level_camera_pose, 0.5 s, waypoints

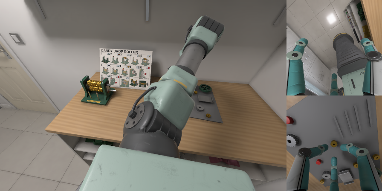R 255 503 646, 0 100 1, 93 0 37, 38, tips 0 -27 147, 23 14 147, -24 14 147. L -425 147 -22, 0 100 0, 18 0 98, 142, tips 0 82 147, 71 -41 147, -71 -41 147. Base. Head -80 42. Camera 580, 0 67 74, 100 0 0
R564626411500600501593500537038t500500500i500500500m500500500 L394537244500600500518500598142t500500500i500500500m500500500 B500500500 E500500

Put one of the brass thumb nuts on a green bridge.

R564640412501600501593499538038m500500501
